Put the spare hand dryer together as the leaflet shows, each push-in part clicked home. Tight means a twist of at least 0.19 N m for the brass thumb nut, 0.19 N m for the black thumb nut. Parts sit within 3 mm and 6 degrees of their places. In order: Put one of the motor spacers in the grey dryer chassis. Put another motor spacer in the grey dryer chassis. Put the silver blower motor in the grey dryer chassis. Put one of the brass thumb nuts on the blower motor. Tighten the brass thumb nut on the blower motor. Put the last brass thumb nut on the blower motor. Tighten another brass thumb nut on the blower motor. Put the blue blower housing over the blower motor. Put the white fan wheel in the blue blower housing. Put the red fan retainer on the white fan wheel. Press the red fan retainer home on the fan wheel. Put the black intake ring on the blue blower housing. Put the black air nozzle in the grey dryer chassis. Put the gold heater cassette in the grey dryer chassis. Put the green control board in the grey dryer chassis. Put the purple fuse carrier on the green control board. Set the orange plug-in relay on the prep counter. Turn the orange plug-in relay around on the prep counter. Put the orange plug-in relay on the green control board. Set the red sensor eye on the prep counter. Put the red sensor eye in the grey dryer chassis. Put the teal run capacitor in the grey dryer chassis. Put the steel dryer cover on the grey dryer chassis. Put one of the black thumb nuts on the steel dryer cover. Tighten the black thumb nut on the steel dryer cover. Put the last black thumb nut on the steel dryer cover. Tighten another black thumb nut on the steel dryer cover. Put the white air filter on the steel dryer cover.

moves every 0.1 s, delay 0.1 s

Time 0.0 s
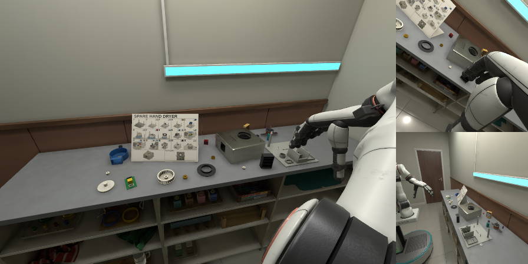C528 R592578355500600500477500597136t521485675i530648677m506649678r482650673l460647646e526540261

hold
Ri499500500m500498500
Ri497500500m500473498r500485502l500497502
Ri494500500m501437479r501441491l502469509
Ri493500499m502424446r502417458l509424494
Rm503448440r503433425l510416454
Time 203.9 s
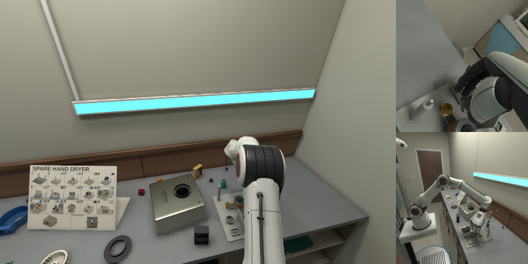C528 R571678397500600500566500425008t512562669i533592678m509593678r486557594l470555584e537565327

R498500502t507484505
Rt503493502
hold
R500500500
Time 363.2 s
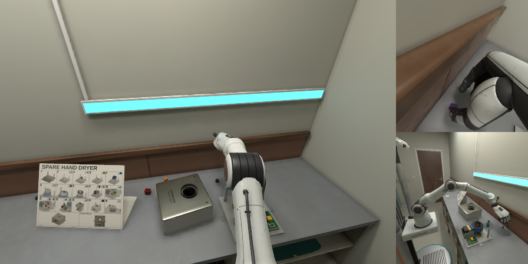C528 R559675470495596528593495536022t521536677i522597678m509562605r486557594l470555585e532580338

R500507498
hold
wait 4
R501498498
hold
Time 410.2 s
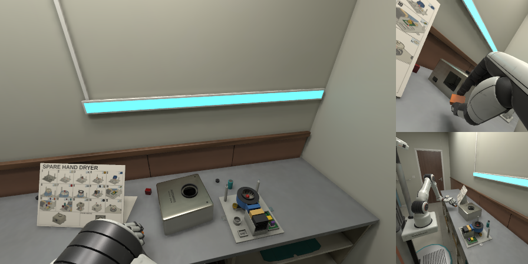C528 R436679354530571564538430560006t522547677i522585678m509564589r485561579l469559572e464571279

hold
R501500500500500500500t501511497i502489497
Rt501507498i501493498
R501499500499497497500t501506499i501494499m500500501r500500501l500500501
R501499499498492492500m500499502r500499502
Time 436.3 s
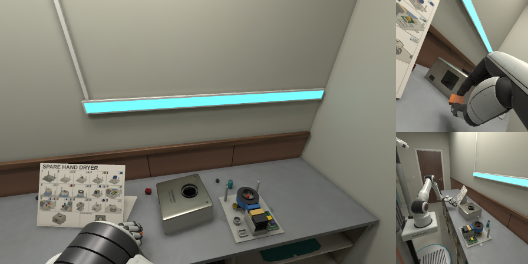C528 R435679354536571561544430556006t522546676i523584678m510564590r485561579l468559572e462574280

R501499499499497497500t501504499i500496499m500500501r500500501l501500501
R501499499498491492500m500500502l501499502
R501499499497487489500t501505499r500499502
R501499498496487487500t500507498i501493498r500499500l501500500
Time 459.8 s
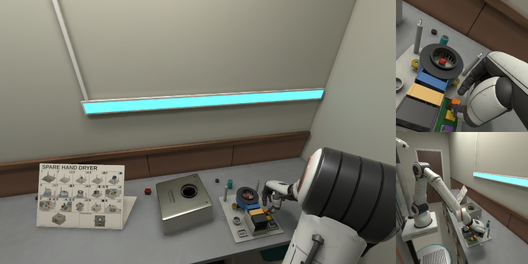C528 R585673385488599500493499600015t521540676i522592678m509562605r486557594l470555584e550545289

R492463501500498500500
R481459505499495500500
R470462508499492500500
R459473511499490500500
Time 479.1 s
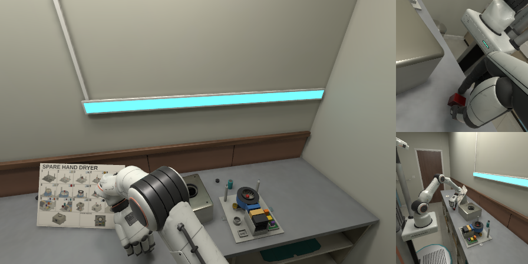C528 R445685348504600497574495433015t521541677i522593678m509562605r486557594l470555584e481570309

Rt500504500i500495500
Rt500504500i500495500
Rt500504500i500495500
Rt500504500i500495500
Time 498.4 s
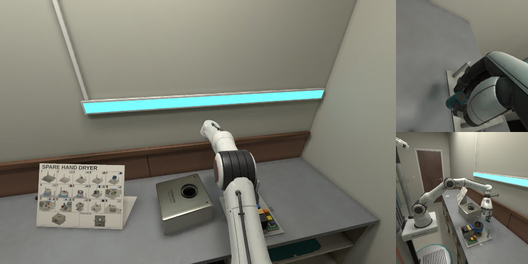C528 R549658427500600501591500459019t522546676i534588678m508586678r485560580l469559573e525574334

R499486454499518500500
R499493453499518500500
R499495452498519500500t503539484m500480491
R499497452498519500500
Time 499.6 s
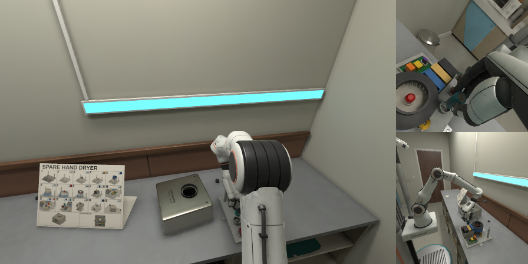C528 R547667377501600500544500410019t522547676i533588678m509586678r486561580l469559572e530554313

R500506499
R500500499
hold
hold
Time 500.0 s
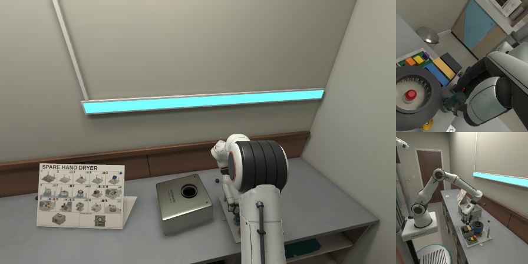C528 R547672377500600500543500410019t522547676i533588678m509586678r486561580l469559572e530556315

R500503500499500499500
R500508500499500498500
R500509500
R500508499
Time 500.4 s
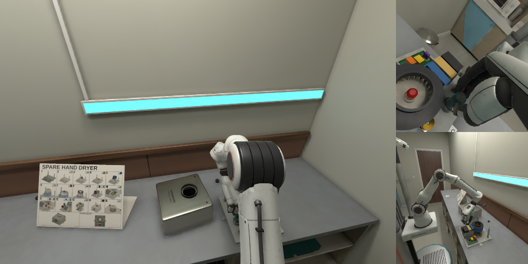C528 R547674377502600499543498410019t522547676i533588678m509586678r486561580l469559572e529557317

R500508499500500500500
R500510499
R500511499
R500512499
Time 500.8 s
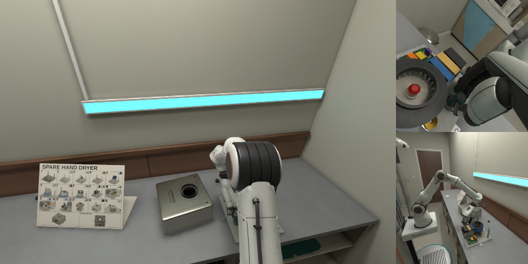C528 R547679377502600498543497410019t522547676i533588678m508586678r486561580l469559572e529559320

R500512499
R500516499t504539483
R501516499
hold
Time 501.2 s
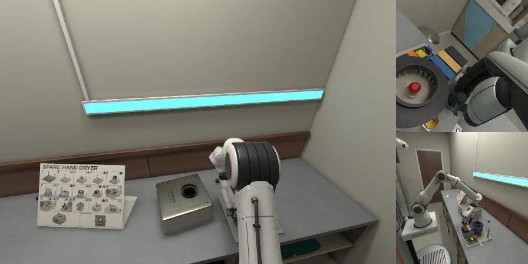C528 R547680378503600499543498410018t522547676i533588678m508587677r486561580l469559572e529559321

hold
R501509499
R501504499
R501499499
R501495500
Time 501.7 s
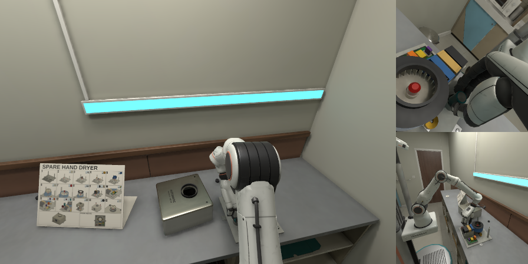C528 R547679377502600498543498410019t522547676i533588678m508586677r486561580l469559572e529559320

R501495500
R501495499
hold
hold
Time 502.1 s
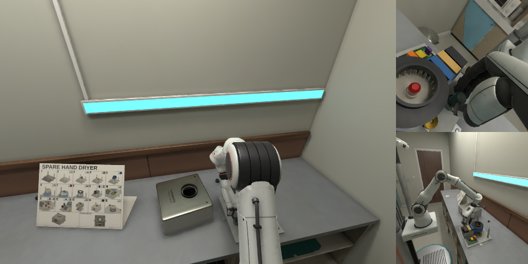C528 R547679377502600498543498410019t522547676i533588678m508586678r486561580l469559572e529559319

R500496500t502521494i499490497m500490496
R500497500t500501500i500500501m500499500
Rt500499500i500501500m500501500
R501498500t500499499i499501499m500501499
Rt500499499i499501499m500501499
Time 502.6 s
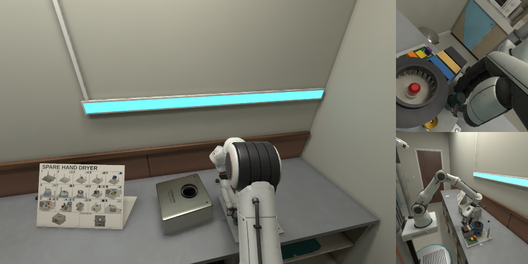C528 R547679377502600499543498410023t522545676i534590679m508589679r486561580l469559572e529559319

Rt500498500i500502500m500502500
R500499499t500495500i500504500m500504499r500499502l500499502
R500495499t500490501i500509500m500510500r500497505l501497504
R500489499t500486501i500513500m500515500r500495506l502496506
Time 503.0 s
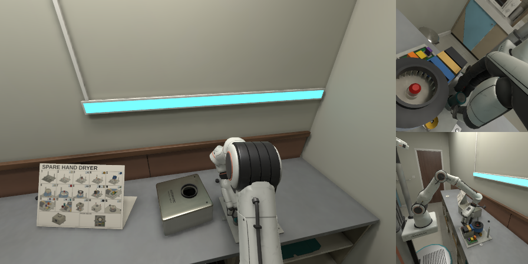C528 R547678377502600499543498410031t522541676i533594678m508593678r486560581l469559574e529559319

R500480499t500484500i500516500m500516500r500498508l501498507
R499473498t500483500i500517500m500515500
R496466499500498499500t500483500i500517500m500515500r500501505l500500503
R491462501500495499500t500483500i500517500m500516500r500500503l501500503
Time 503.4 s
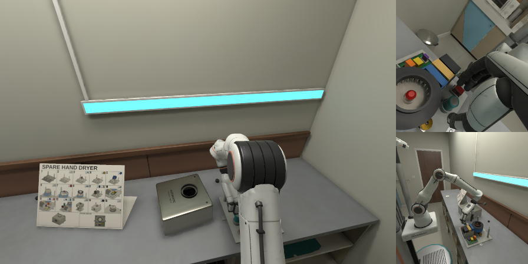C528 R547666377502600499544498410077t522518677i533618678m509616678r486558590l469556582e529555314

R482464503500491499500t500483500i500516500m500517500r500500503
R475470503500487499500t500483500i500516500m500517500l500500502
R471480504499486498500t500483500i500514500m500517500l500500501
R470489505499485498500t500486499m500513499
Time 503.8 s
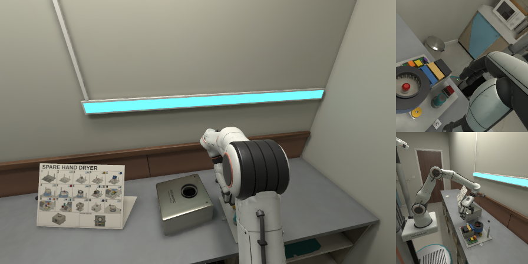C528 R537653379504600500559497419123t521495677i533640678m509639678r486558593l469555584e524551308

R469496505500485498500i500506499
R469498504500485499500i500503500m500503500
R469499503500485499500t500499500
R470500504500485499500
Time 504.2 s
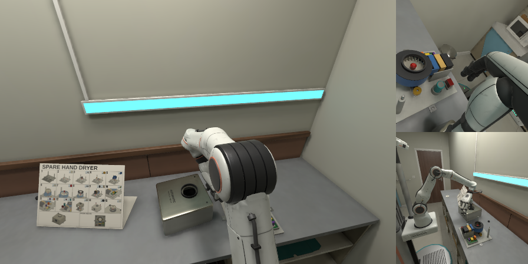C528 R525652381506600500574495433136t521487676i533646678m509646678r486558593l469555584e520551307

R470500504500484499500
R471500504500485499500
R471499504500485499500
R471499504500485499500
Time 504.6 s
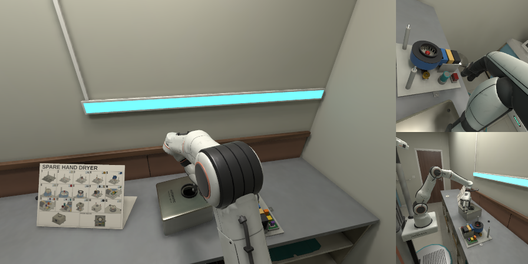C528 R510652384509600501589492455136t521487676i533646678m509646678r486558593l469555584e512552306

R471499505500485499500
R471499505500485499500
R471499504499485499500
R471500504499486499500
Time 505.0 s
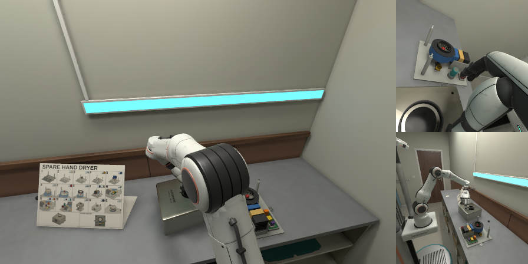C528 R497652386511599502597490477136t521487676i533646678m509646678r486558593l469555584e506553305

R470500504500485499500
R471499504500485499500
R471499504499485498500
R471499505499485498500
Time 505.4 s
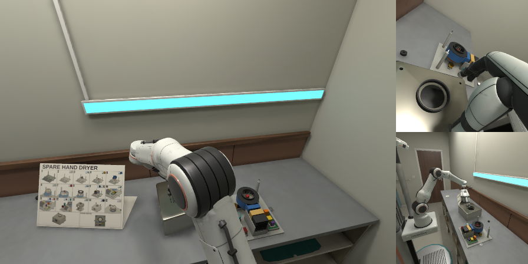C528 R485652388513599503599487497136t521487676i533646678m509646678r486558593l469555584e502555305

R471499504499486499500
R472499504499485499500
R472500504499485499500
R473500504499486499500
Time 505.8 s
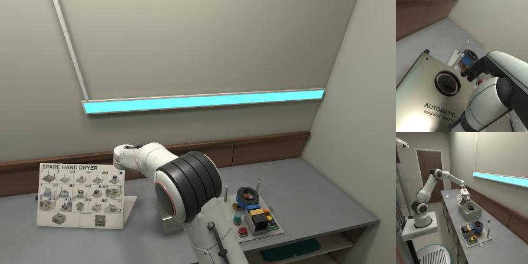C528 R472652391516599504597483520136t521487676i533646678m509646678r486558593l469555584e496557304

R481502503500490500500
R492506501500495500500
R498504500
hold
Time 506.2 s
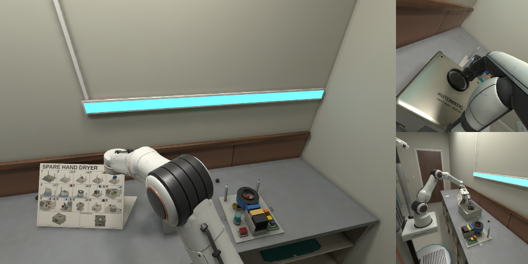C528 R465654392517598505593482532136t521487676i533646678m509646678r486558593l469555584e492559304

hold
hold
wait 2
R503499499
hold
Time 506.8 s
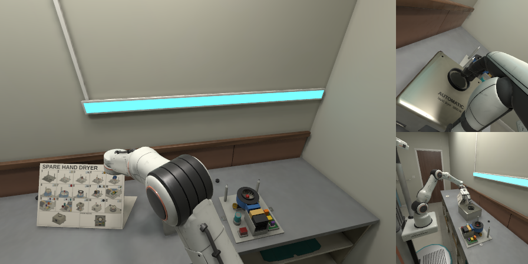C528 R465654392517598505593482532136t521487676i533646678m509646678r486558593l469555584e492559304

hold
hold
R504507501
R507515503
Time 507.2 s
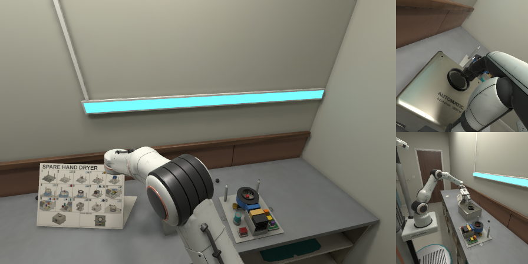C528 R465654392517598505593483532136t521487676i533646678m509646678r486558593l469555584e492559304

R506520502
R503519500
R501515499
R501510499
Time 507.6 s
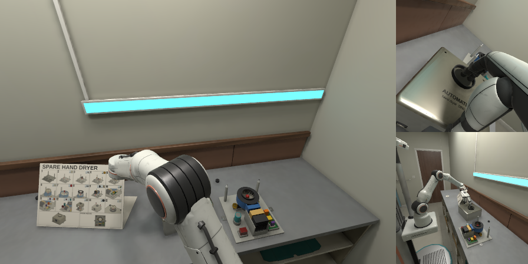C528 R466662393517598505593482532136t521487676i533646678m509646678r486558593l469555584e491561306

R502505499
hold
R501499499
hold
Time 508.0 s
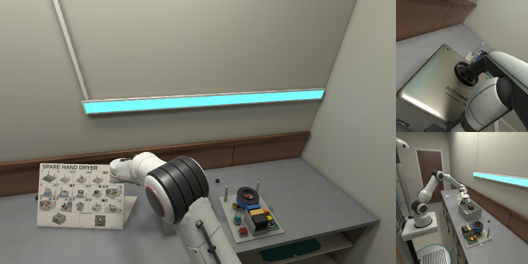C528 R467665393517598505593482532136t521487676i533646678m509646678r486558593l469555584e490562307

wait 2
Rt500507501i500496500m500495500
hold
Rt500506500i500496500m500495500
Rt500504500i500496500m500495500
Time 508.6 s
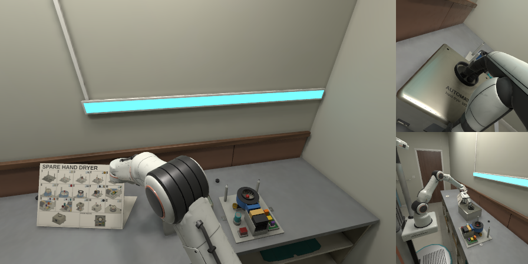C528 R466665393517598505593482532126t522494677i533641678m509641678r486558593l469555584e490562307

Rt500499500i500496500m500495500
Ri500496500m500495500
Ri500496500m500495500
Ri500496500m500495500
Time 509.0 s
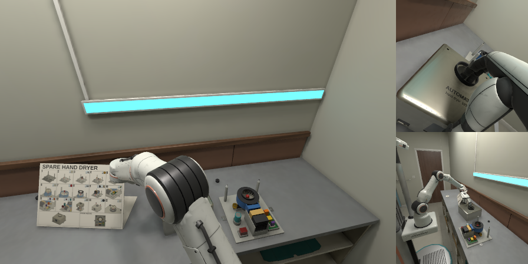C528 R466665393517598505593482532121t522493677i533636678m509635678r486558593l469555584e490562307

Ri500501500m501500500
Rt500519502i500493501m500492500r500500498l501500499
Rt501539502i499483502m500482499r500500496l501501496
Rt502554499i499474501m499474497r500500496
Rt502552499m499474497r500500496l501501496
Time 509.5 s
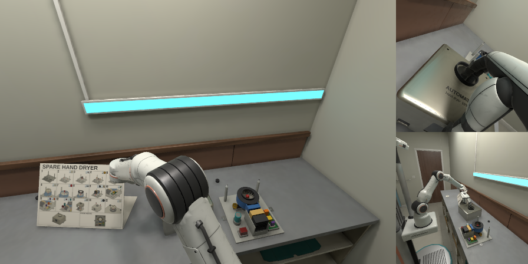C528 R466665393517598506593482532115t522497677i533634679m509634678r486558590l470556582e490562307

Rt502552498i499474501m499473497r500500496l501501497
Rr500501496l501501497
Rr500501496l500501497
hold
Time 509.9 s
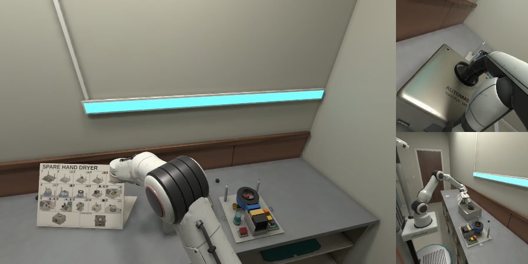C528 R466665393517598505593483532115t521497677i533633679m509633678r486558585l470558577e490562307

R502496499r499501496l500501497
R502490499
R501478500r499501497l500501497
R501463500
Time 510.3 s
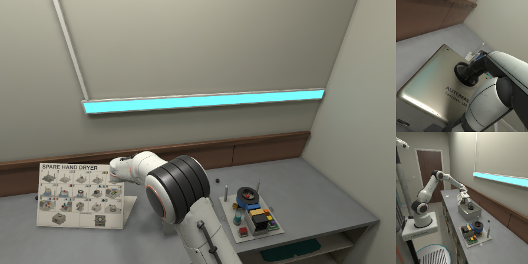C528 R467662393516599505593483532115t522496677i533632679m509632678r486559581l469559574e492560306

R501450500r500502498
R501444499
R501442500
R501443500
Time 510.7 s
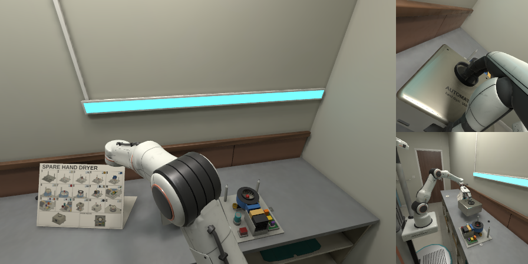C528 R466643393515599505593484532115t522496677i533632679m509632678r486561580l469559572e495556302

R501444500
R501443500
R505443499499499498500
R511445498496497499500
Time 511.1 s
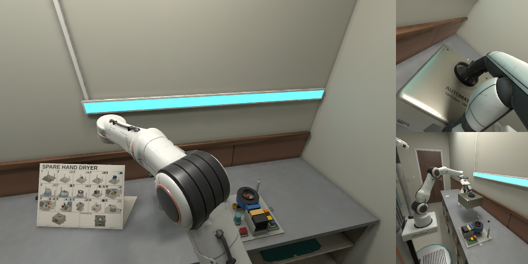C528 R466619393515599505593485532114t522496677i533632679m509632678r486561580l469559572e498553299

R519453498493494500500
R527465497489491501500
R532478496486490502500
R534487495486489503500
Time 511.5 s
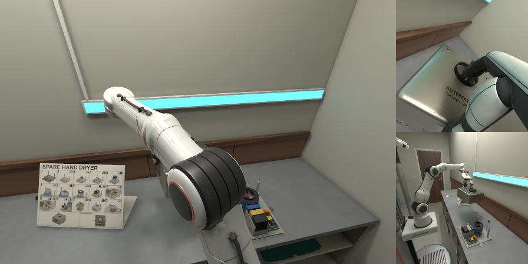C528 R475601391511599492590493544114t522497677i533632679m509633678r486561580l469559572e504550297

R534494495487489503500
R533497495487490504500
R533498495487489505500
R534497494488488506500
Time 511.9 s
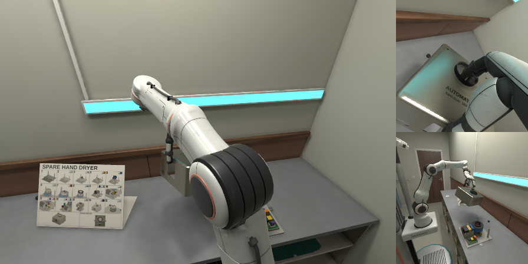C528 R489600388506596471581512558114t522497677i533633679m509633678r486561580l469559572e512547295

R534497492490488507500
R533497491491488508500
R529497492493488507500
R521497494496491505500
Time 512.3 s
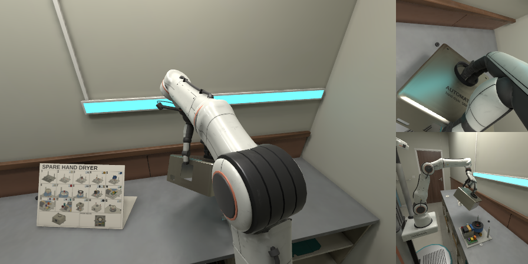C528 R504600384500589455563535569114t522497677i533633679m509633678r486561580l469559572e521544290

R516497494498493504500
R515498494499493504500
R516497494499493505500
R515497494499493505500
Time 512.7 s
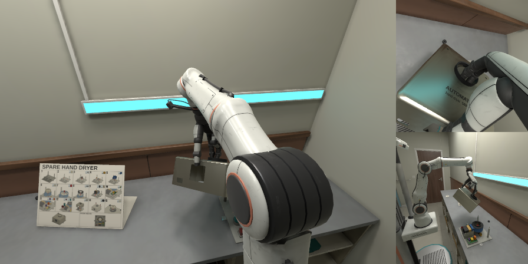C528 R510600382498587451553542574114t522497677i533633679m509633678r486561580l469559572e524543287

R512497496500495504500
hold
hold
hold
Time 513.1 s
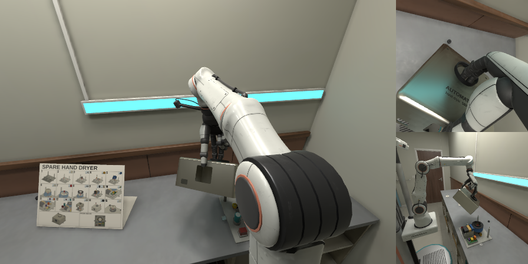C528 R513600380496587450546546576114t522497677i533633679m509633678r486561580l469559572e526542285

hold
hold
hold
R501497498
hold
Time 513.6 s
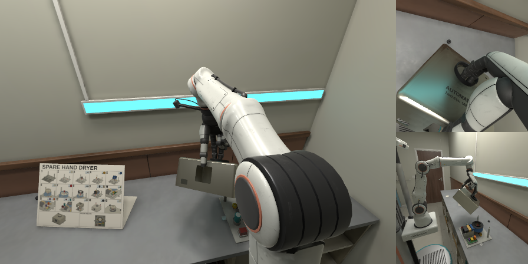C528 R513600380496587450546546576114t522497677i533633679m509633678r486561580l469559572e526542284

hold
hold
R507497497500497502500
R513497495499494504500
R516496494500493506500
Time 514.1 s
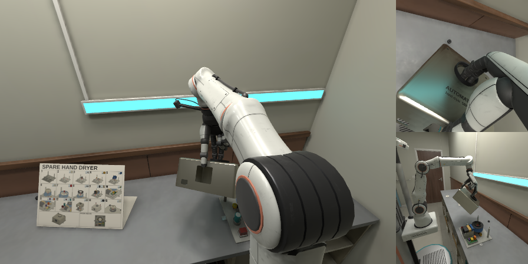C528 R514600380496586450544546577114t522497677i533633679m509633678r486561580l469559572e527542284

R516497494501493506500
R516497494502493506500
R516497494502493506500
R516496494503493505500
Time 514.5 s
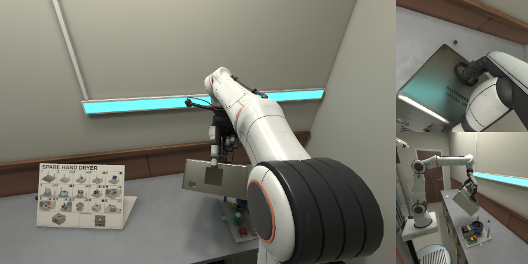C528 R522600377493586449529550581114t522497677i533633679m509633678r486561580l469559572e530540278

R515496495504493505500
R515496495505493505500
R515497495505494505500
R515497495506494505500
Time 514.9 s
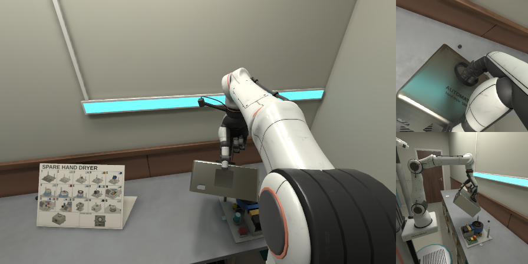C528 R527600376491587452517549586114t522497677i533633679m509633678r486561580l469559572e531540274

R515496496507494504500
R515496496507494504500
R516496496507494504500
R521496495511492504500
